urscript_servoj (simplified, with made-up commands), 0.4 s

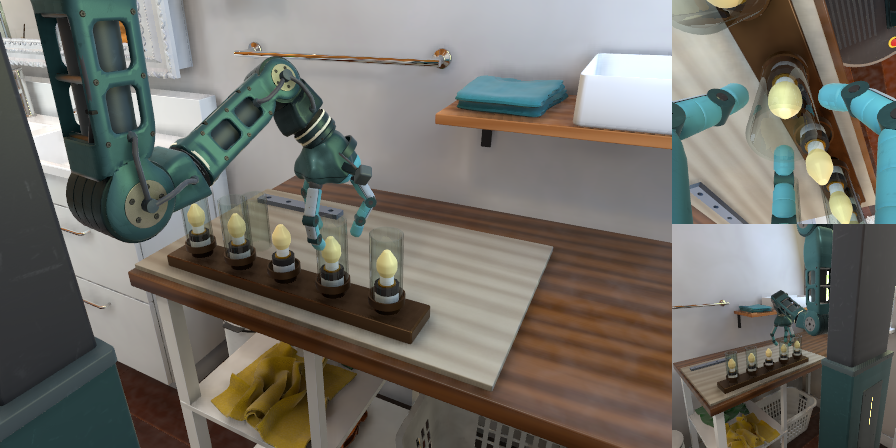R joints 3 -11 124 -30 -85 -136, 347 -68 155, 0 0 -100, -61 79 0, 61, tips 0 -39 152, 33 19 152, -34 20 152. Torso joints 840. Base. Camera -256 -492 528, 74 51 -44, 55 -84 -4
servoj([0.0487, -0.1905, 2.1721, -0.5152, -1.4914, -2.3683])
rq_move(149)
set_thumb([0.000, -0.039, 0.152])
set_index([0.033, 0.019, 0.152])
set_middle([-0.034, 0.020, 0.152])
set_torso([0.840])
set_base([0.000, 0.000, 0.0000])

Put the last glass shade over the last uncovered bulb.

servoj([0.0488, -0.1775, 2.2183, -0.5136, -1.5427, -2.3973])
rq_move(148)
set_index([0.034, 0.020, 0.152])
set_middle([-0.035, 0.020, 0.152])
